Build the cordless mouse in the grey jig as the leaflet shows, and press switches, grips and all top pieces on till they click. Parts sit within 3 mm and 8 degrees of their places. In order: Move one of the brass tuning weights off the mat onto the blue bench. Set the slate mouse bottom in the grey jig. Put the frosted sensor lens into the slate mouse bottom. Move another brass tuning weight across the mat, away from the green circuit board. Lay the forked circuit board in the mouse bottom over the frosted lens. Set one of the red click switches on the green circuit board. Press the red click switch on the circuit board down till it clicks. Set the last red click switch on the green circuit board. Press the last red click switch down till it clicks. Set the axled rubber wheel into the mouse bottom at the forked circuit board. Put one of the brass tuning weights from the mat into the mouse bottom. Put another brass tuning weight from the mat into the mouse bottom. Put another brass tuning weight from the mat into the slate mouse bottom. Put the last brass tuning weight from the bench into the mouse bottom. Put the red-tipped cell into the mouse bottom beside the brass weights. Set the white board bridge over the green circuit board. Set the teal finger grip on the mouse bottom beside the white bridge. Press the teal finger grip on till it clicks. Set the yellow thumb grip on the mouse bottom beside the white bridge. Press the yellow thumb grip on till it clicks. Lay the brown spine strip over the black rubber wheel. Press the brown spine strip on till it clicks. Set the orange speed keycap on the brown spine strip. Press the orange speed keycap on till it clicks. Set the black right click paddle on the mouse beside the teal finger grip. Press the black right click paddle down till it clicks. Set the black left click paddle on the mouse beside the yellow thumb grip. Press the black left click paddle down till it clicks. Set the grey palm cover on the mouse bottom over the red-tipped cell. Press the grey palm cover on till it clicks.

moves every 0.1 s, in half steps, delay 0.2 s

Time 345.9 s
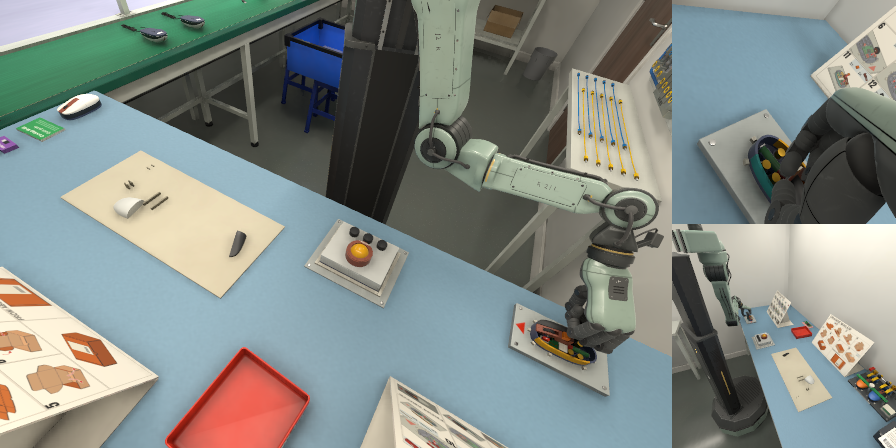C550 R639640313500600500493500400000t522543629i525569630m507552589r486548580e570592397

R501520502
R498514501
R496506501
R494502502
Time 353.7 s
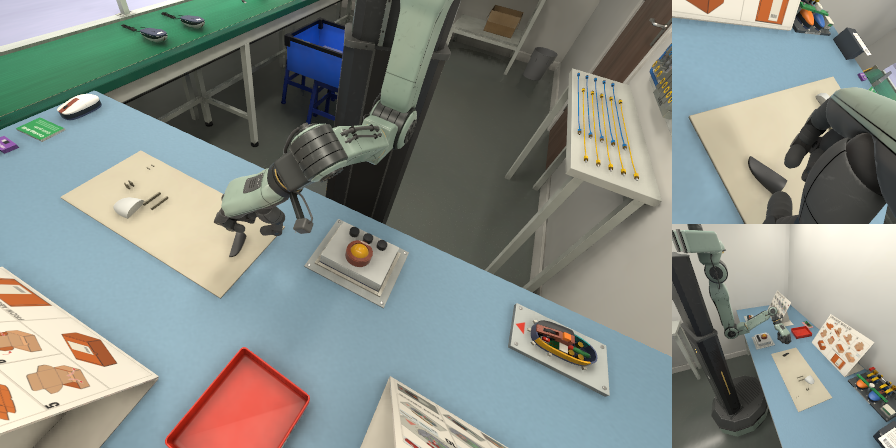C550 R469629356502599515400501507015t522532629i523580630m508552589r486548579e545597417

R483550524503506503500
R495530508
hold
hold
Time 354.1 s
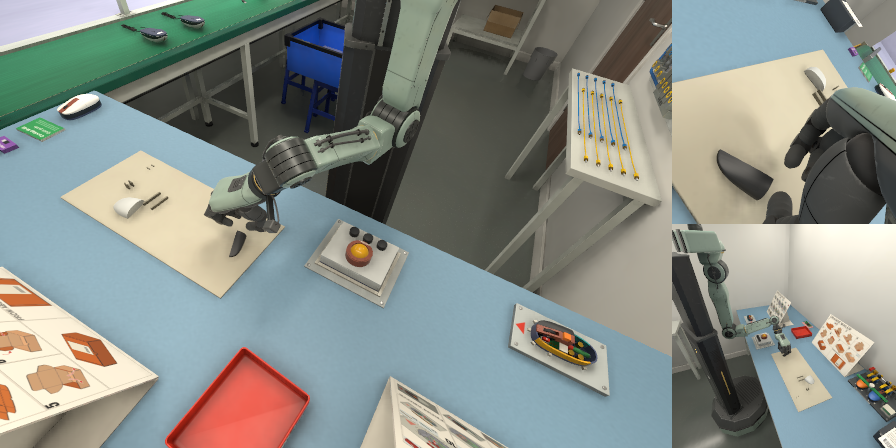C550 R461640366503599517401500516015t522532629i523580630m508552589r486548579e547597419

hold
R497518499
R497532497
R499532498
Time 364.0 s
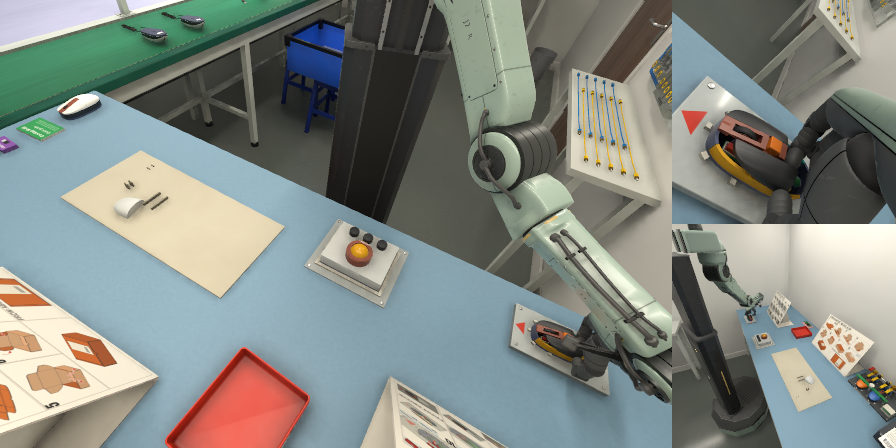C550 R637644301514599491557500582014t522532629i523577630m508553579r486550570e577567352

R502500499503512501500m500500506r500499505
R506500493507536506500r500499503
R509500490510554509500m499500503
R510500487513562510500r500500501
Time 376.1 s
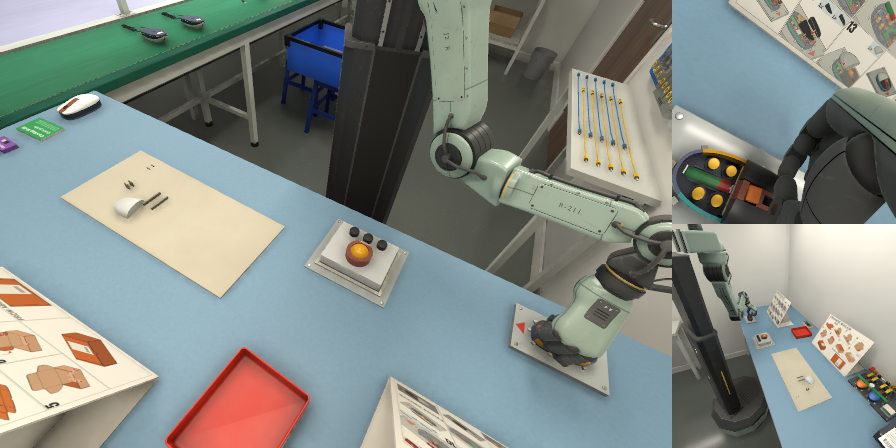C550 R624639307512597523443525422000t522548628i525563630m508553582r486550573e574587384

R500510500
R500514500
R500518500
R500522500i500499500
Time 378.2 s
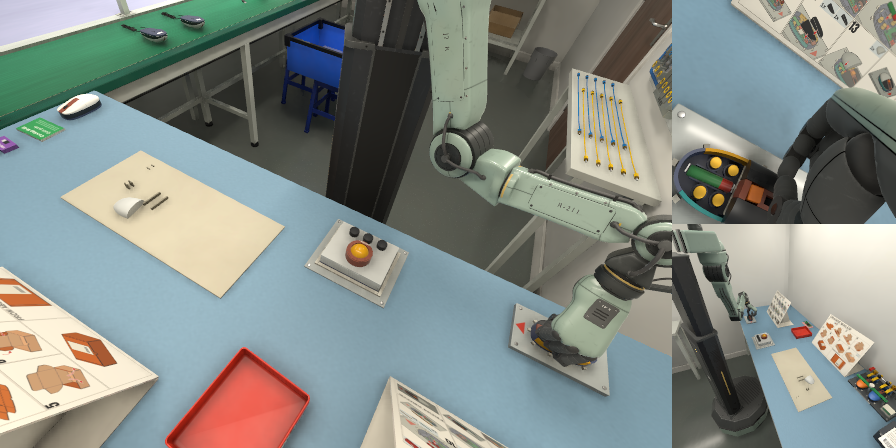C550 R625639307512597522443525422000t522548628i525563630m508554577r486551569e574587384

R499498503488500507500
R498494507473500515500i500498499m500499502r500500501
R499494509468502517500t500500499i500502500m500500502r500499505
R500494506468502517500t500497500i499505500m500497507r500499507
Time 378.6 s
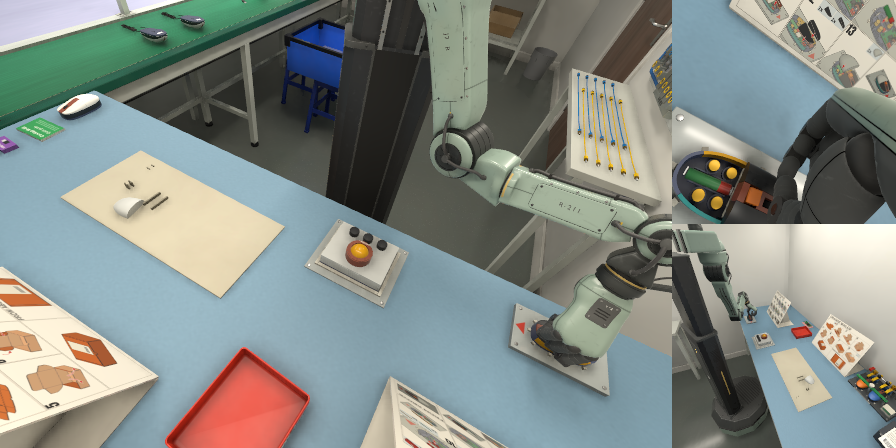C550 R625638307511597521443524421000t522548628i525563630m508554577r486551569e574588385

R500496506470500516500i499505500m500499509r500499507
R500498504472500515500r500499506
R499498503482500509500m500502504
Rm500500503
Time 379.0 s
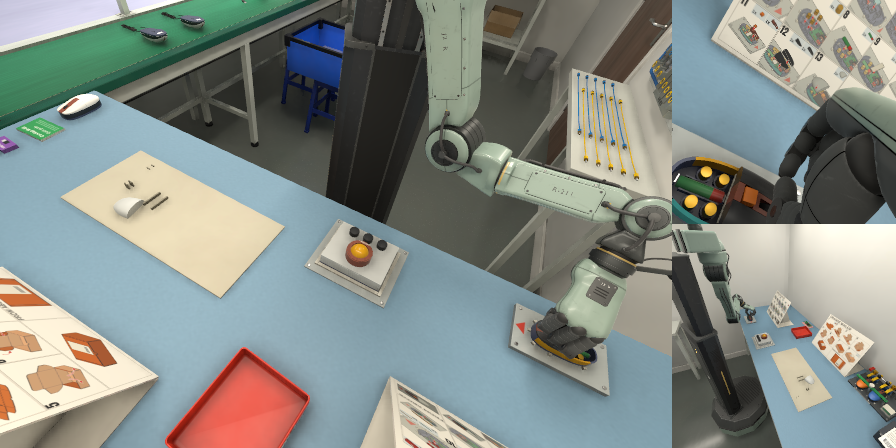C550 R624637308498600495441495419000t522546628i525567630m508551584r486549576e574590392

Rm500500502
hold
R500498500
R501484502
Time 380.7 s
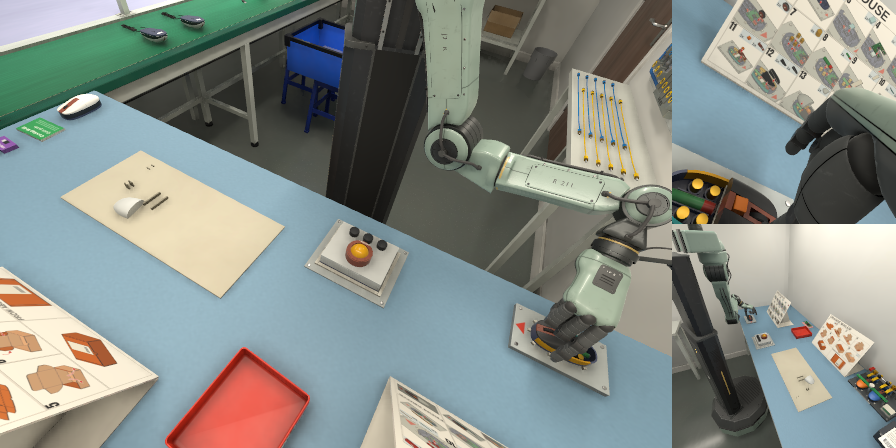C550 R624632308494599487442486420066t521499650i519616650m508552590r486549580e574590394

hold
hold
R476494494500506500500t500502500i500494501
R451490485500514500500t500505501i500491501
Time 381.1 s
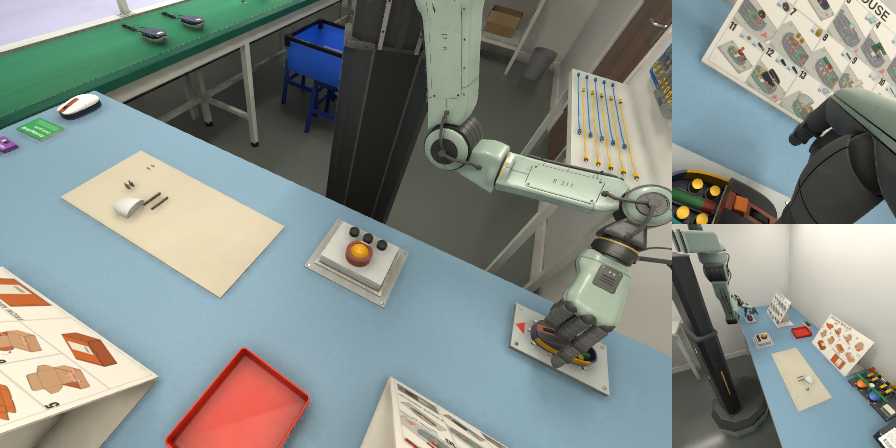C550 R624632308494599487442486420082t520487647i520625649m508552590r486549580e574590394

R422488477499524498500t500508501i500489501
R401490472499532496500t500510501i500490500
R392492471499536496500t500511500i500490500
R390494476499536498500t500510500i500490500
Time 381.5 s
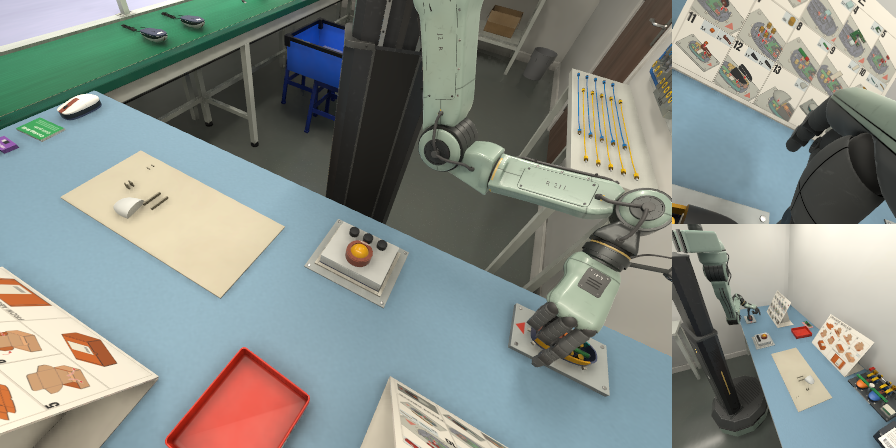C550 R611630304493599488431487429070t520494649i520613650m508552590r486549580e571591393

R390494481499536498500t500510500i500494500
R388496481499536498500t500505500i500495500
R387496486500536500500t500504500i500496500m500500499r500500499
R387496490500536500500t499500500i500498500m499500500r500499500
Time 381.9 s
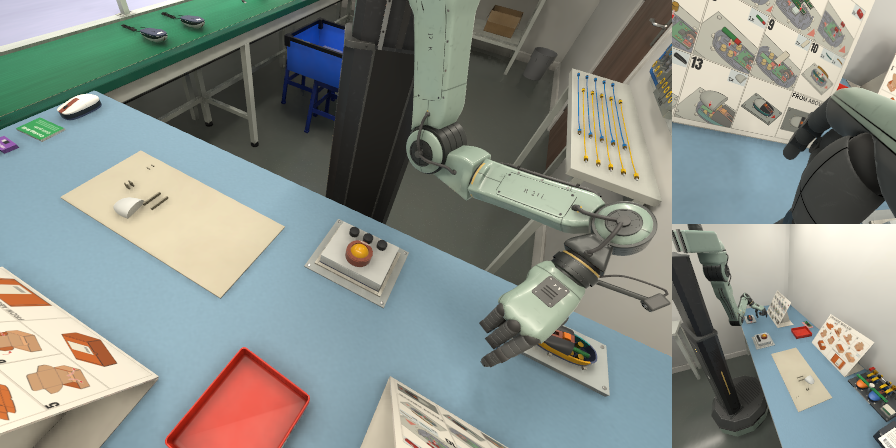C550 R586629299493599489414489450051t520507649i520602650m508552590r486549580e564592391

R388496492497536499500t499503500i499499500
R386496495497534499500t500502500i500498500
R387496501498534501500t500506500i500494500m500500498r500501498
R386496504498534501500t500502500i500501500m501500500r500501500
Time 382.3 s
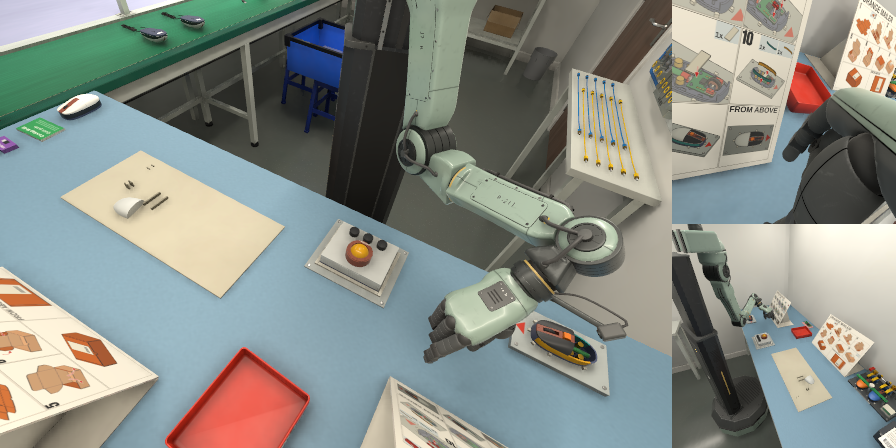C550 R564628296493599490404490472048t519509649i520600650m508552589r487548580e558593389

R386496506498534501500t500502500
R388496509498534501500m500500501r500500501
R389496513498534501500i500501500
R388496516498534501500
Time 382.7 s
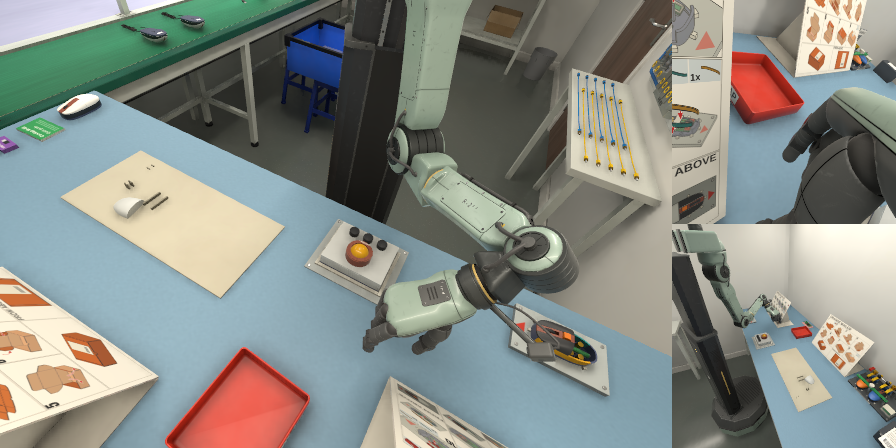C550 R536627297492599491400492501044t519513649i520599650m508552589r486549579e552593388

R388496520498534501500
R389498524498534501500
R391498528498534501500
R391496529498532501500
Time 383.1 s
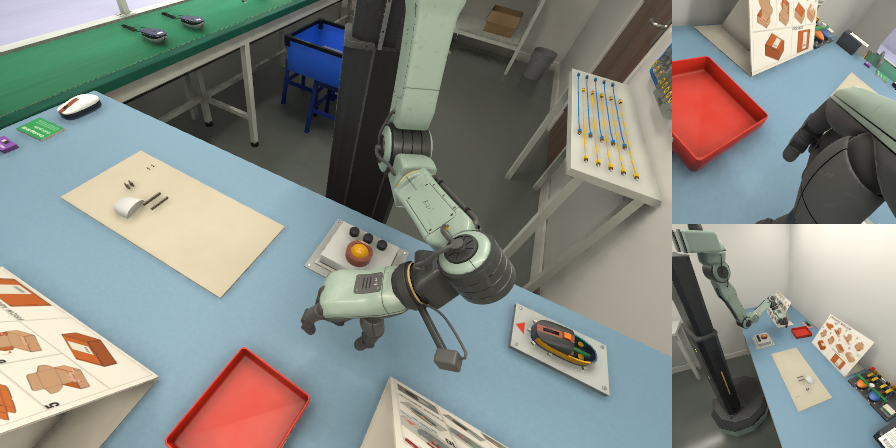C550 R511626301491599492404493527044t519513649i520600650m508552589r486549580e546592385

R391496534496532501500
R392496536497534503500
R393498539499534503500
R396498542498532501500
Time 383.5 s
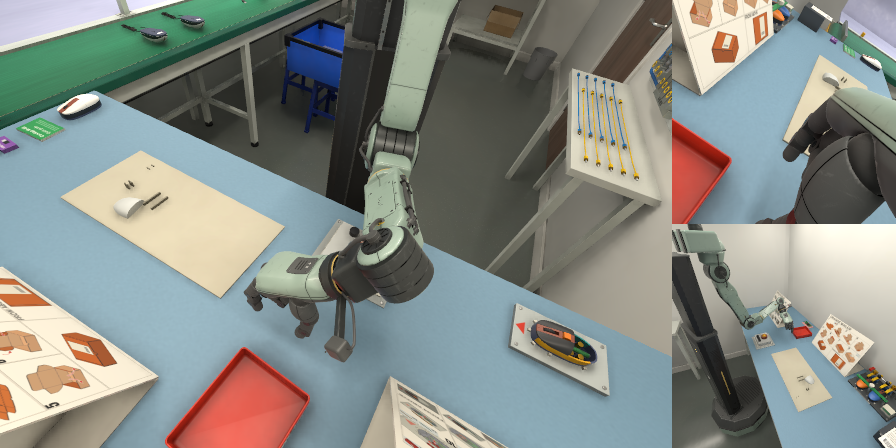C550 R487626308489599492414495550044t519513649i520600650m508552589r486549580e539592383

R398496546498532501500
R399496550499534503500
R400496552499534503500
R401496555498534501500
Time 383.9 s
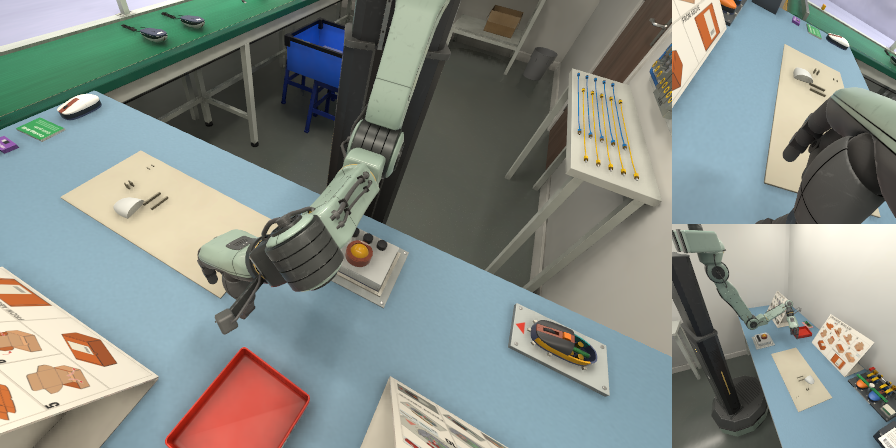C550 R464625318488599494429496570044t519513649i520600650m508552589r486549580e530590380

R403496559496534501500
R406498562499534503500
R409496565499534503500
R411496569499534503500
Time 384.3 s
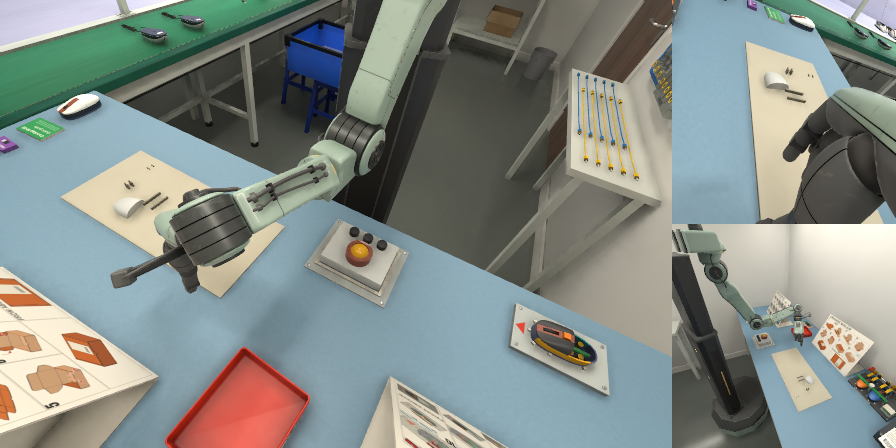C550 R442625331486599495450497586044t519513649i520600650m508552589r486549580e519586378

R414496572499534503500
R417496573498534501500
R418496577498536501500
R422496580499536503500
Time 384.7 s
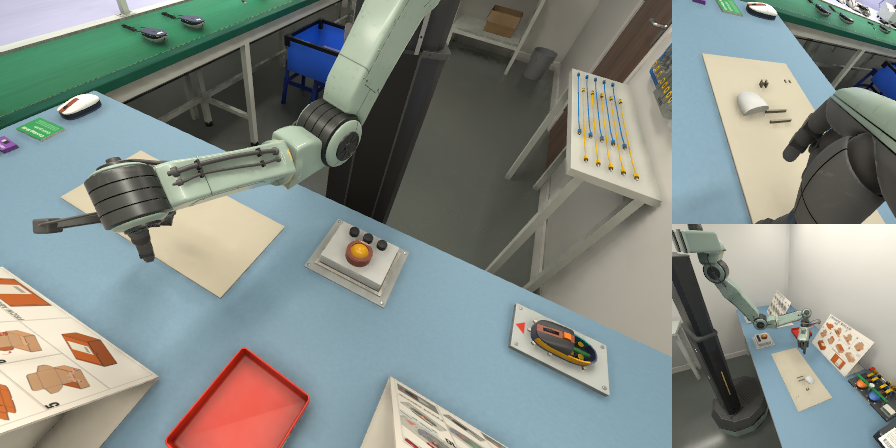C550 R422624346485599498474498597044t519513649i520600650m508552589r486549580e506582378

R424496581501536502500
R429494583501538502500
R433492586501538502500
R439492586500536500500
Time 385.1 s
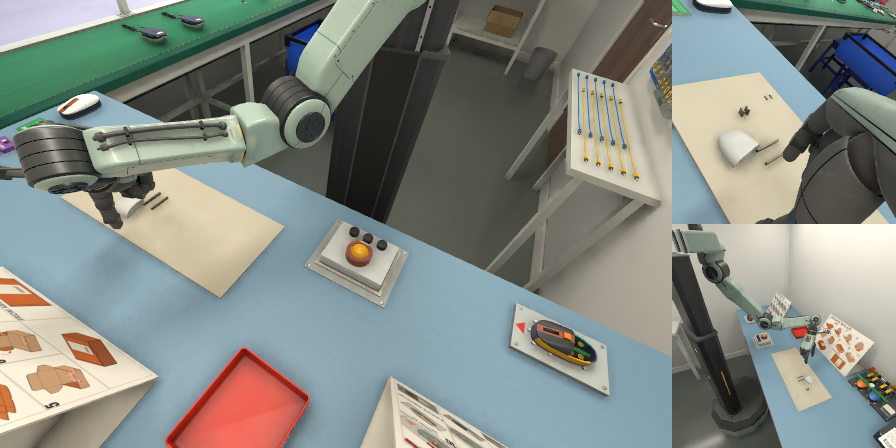C550 R404624364484599502502499600044t519513649i520600650m508552589r486549580e491574379

R456494569500530500500
R473494547500524500500
R489496521
R498498505501504502500
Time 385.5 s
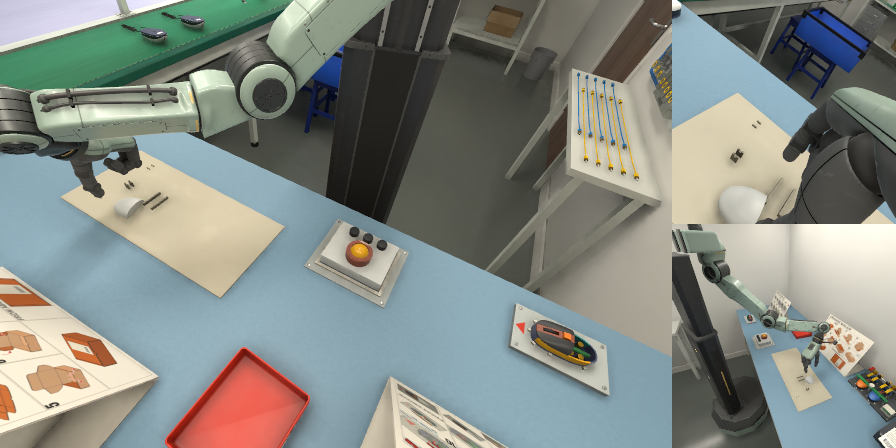C550 R393622381485599505528499596044t519513649i520600650m508552589r486549580e476563383

hold
hold
hold
hold
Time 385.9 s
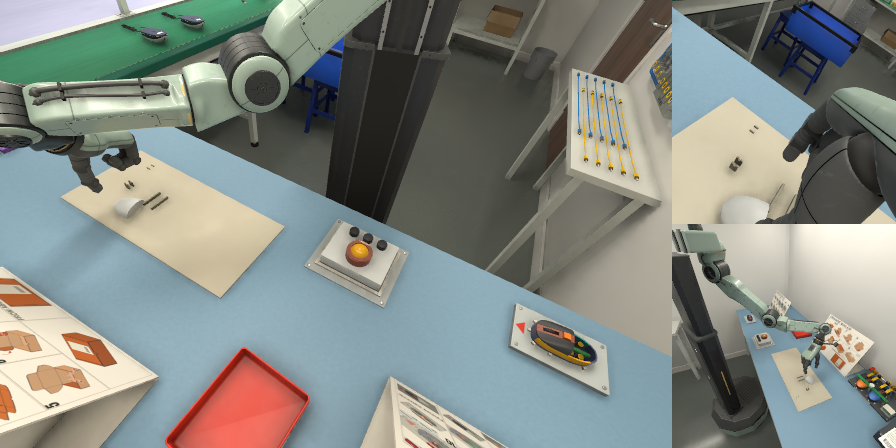C550 R392622383485599506531499595044t519513649i520600650m508552589r486549580e473560384

R500504500
R500516500e497514499
R500532500e497530499
R500546500e497538499
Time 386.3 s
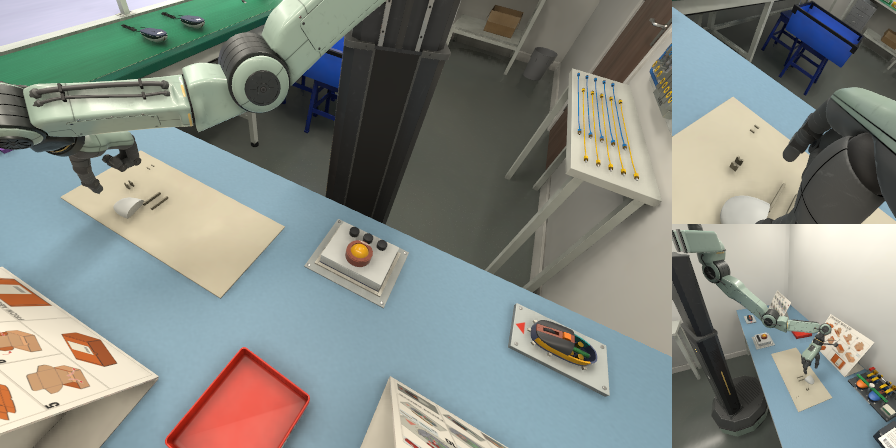C550 R392623383485599506531499595044t519513649i520600650m508552589r486549580e473560384

R500546500e497536499
R500538500e499536498
R500532500e500536500
R500526500e500538500
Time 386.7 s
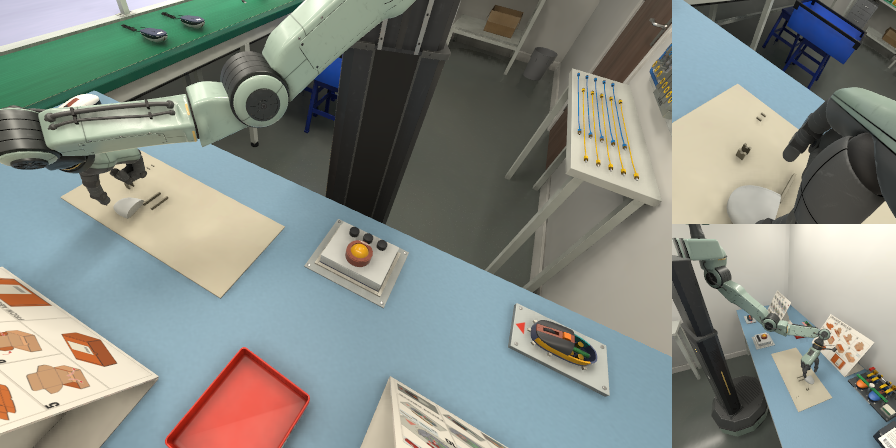C550 R392633383485599506531499595044t519513649i520600650m508552589r486549580e473568384

Re500530500
hold
hold
R503502501
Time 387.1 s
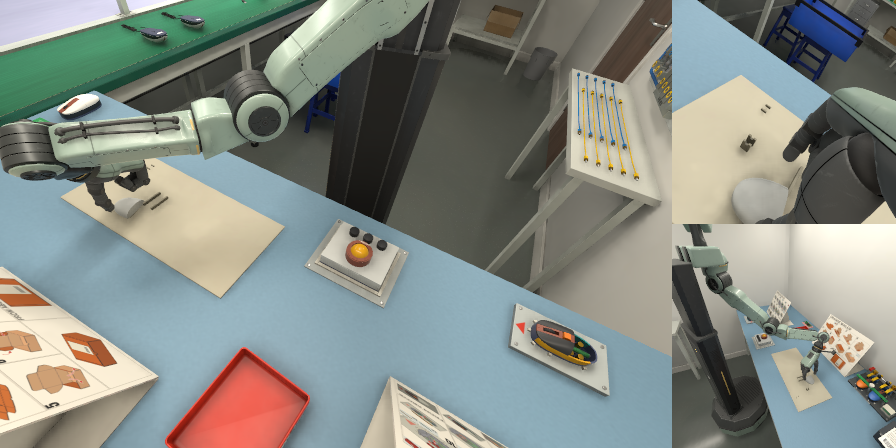C550 R391637383485599506531499595044t519513649i520600650m508552589r486549580e473575384

hold
hold
R499510498
R501520497501500497500
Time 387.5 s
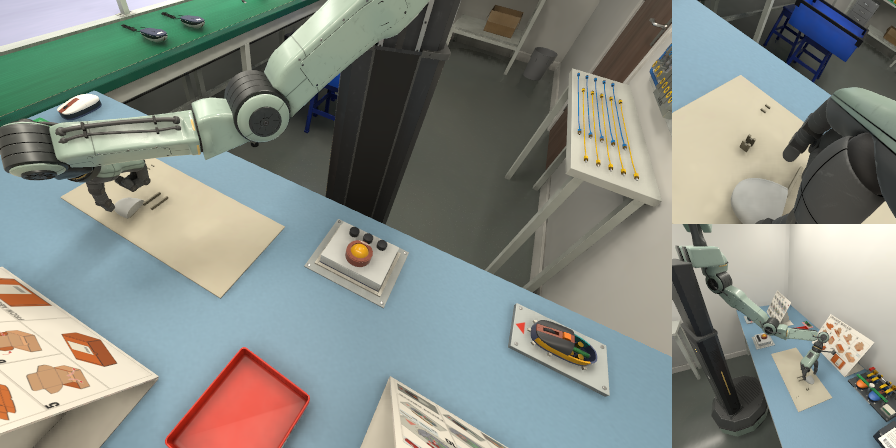C550 R392637383485599506531499595044t519513649i520600650m508552589r486549580e473576384

R500522496
R500522496
R499522498
R500522500
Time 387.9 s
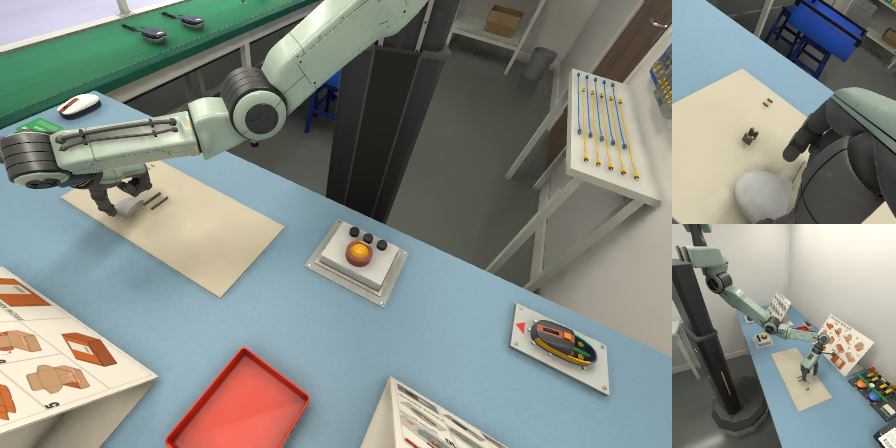C550 R392641382486599507531498595044t519513649i520600650m508552589r486549580e472574383

R500518500
R500512500
R500504500
Rt501499500
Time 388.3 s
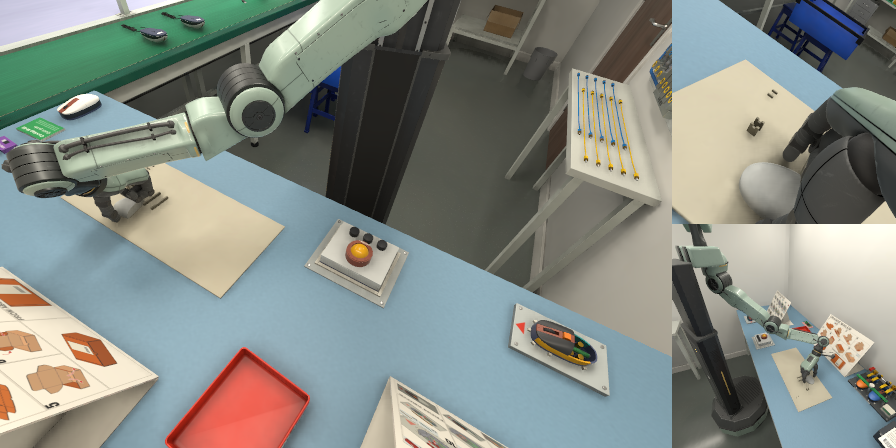C550 R392645382486599507531498595044t519513649i520600650m508552589r486549580e471572383

hold
Rt500502500i500498500
Rt500505500i500495500
Rt500509500i500491500
Rt500512500i500490500
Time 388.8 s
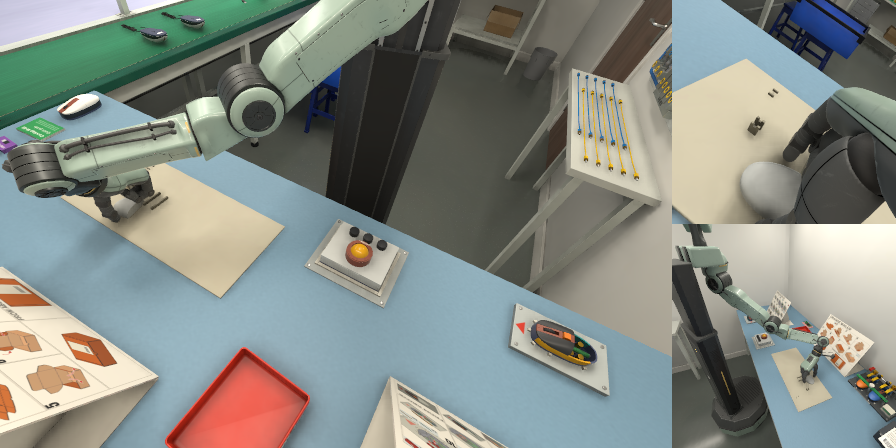C550 R392646382486599506531499595044t519513649i520600650m508552589r486549580e471572383

Rt500512500i500490500
Ri500495500
Rt500500499i500498500
Rt501504499i501494499m500500498r500500498
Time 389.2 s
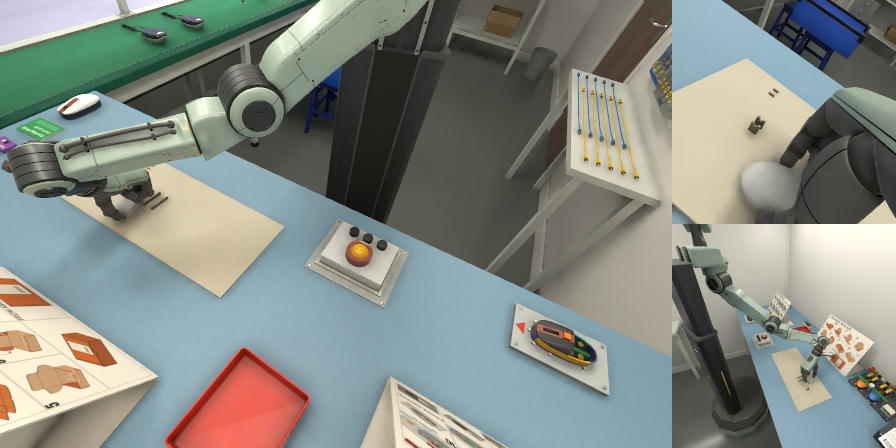C550 R392646382486599506531499595031t519520649i520590650m508552589r486549580e471572383

Rt500508498i501490498m500500496r500500496
hold
Rt501511499i501490499m500500496r500500497
Rm500500496r500500497
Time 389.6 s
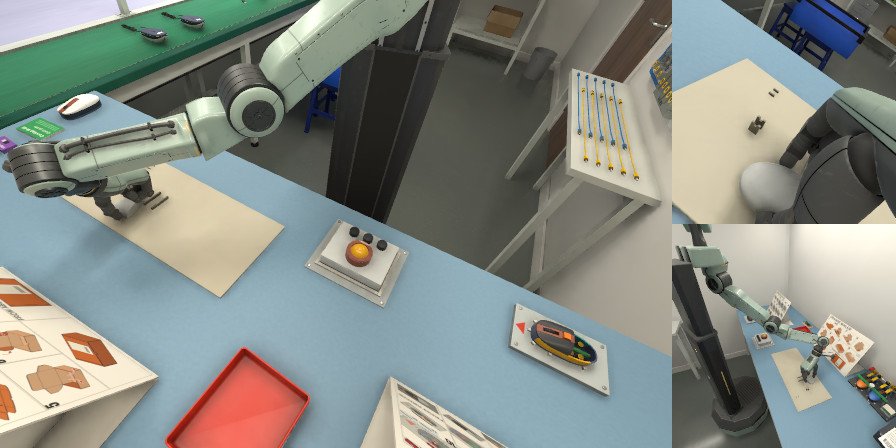C550 R392646382486599506531499595031t520520648i520588650m508552586r486549577e471572383

R500496500m500500496r500500497
R500488500t500511499m500500496r500501497
R500478500i501490498m500500496r500501497
R501466502
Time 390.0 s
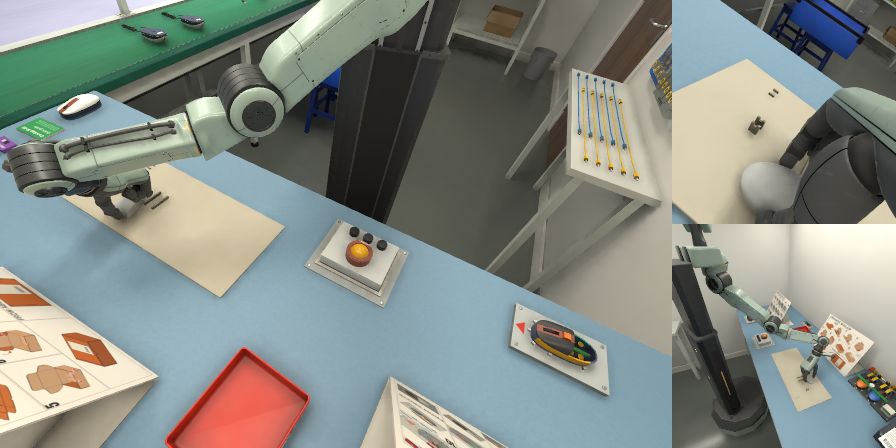C550 R392645382486599506531498595030t520521649i520588650m508552582r487549573e471572383

R503462501m500501497r500501497
R502476499
hold
Rm500501499r500501498
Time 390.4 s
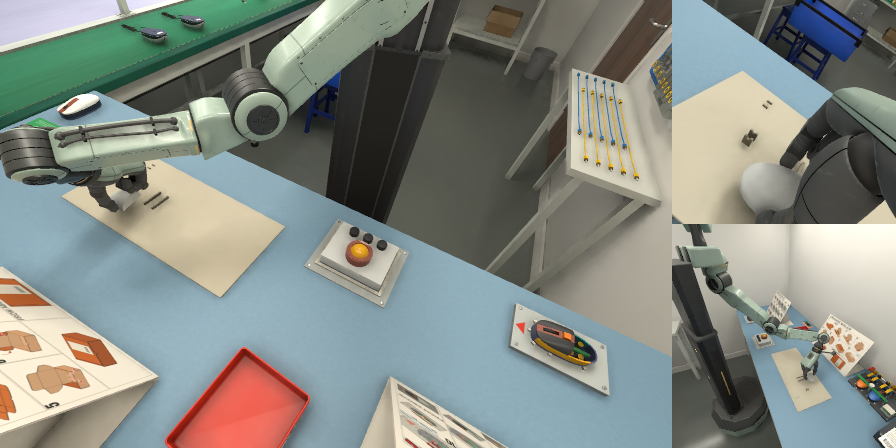C550 R392638382486599506531498595030t519521649i519588650m508553577r486550569e472574383

hold
R500496500500498500500
R499478496501486502500
R501462491501476502500
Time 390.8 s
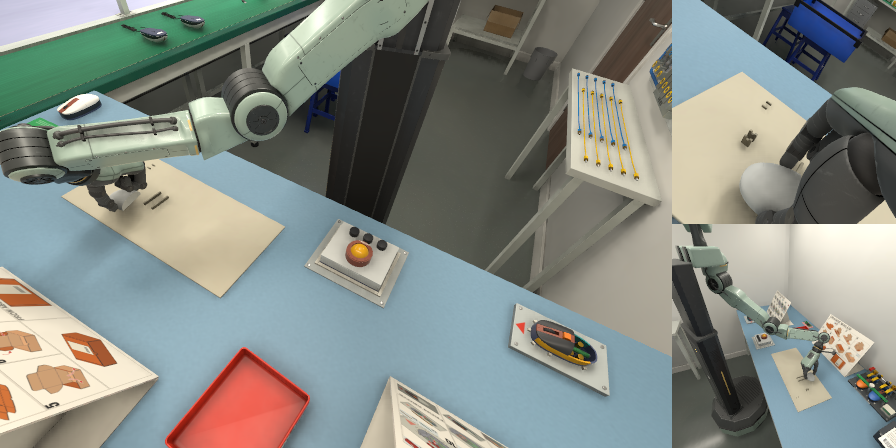C550 R392638382486599506531498595031t519521649i519588650m508554576r486551567e472574383

R515462483501470502500
R527468476501464502500
R532472472501462502500
R537472468500462500500
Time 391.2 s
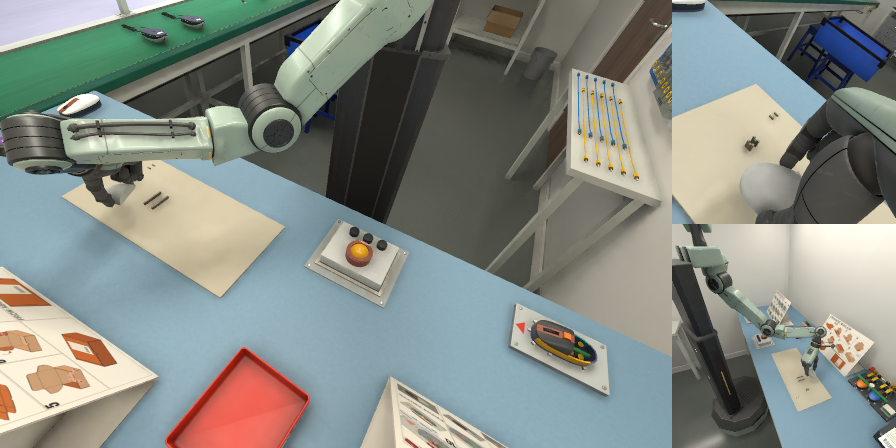C550 R393631380484599504516498599031t519521649i519588650m508554576r486551567e478581384

R549474461500458500500
R561476457500454500500
R573478450501450502500
R582478445501448502500
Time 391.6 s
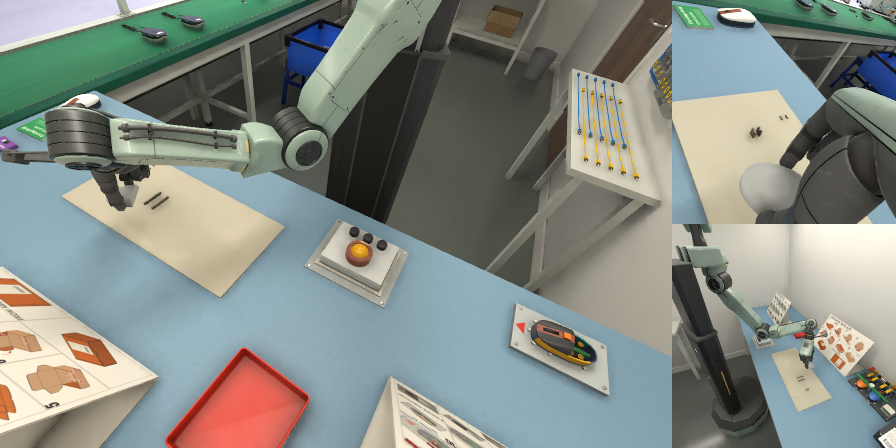C550 R401625373483599499485499599031t519521649i519588650m508554576r486551567e491592386

R587480443500448500500
R590484444499450498500
R594488444501452497500
R597488445501454497500
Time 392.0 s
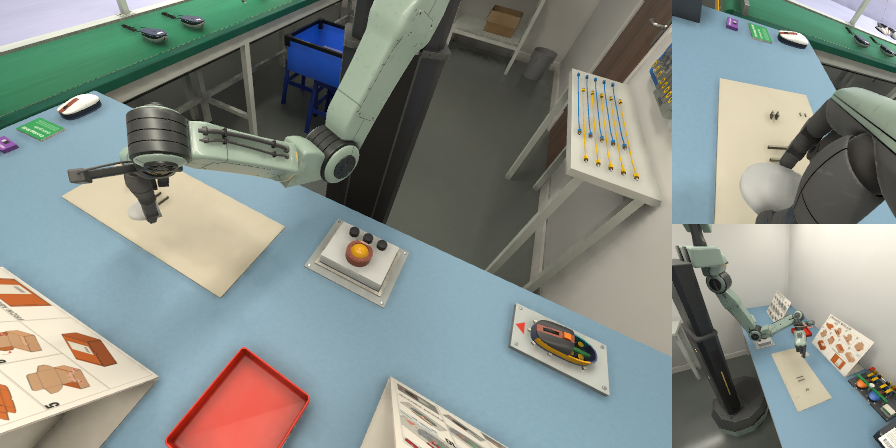C550 R421619359484598492445498583031t519521649i519588650m508554576r486551567e509602389

R599490445499456498500
R599492446499456498500
R600492448499458498500
R603492449499460498500
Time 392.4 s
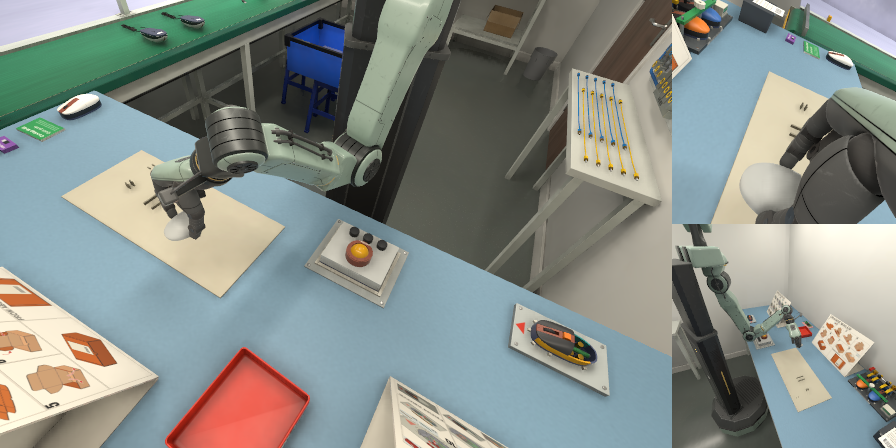C550 R440617349487599488422498563031t519521649i519588650m508554576r486551567e523607393

R605494451499460498500
R605496451499460498500
R606496452499462498500
R607498456501464497500
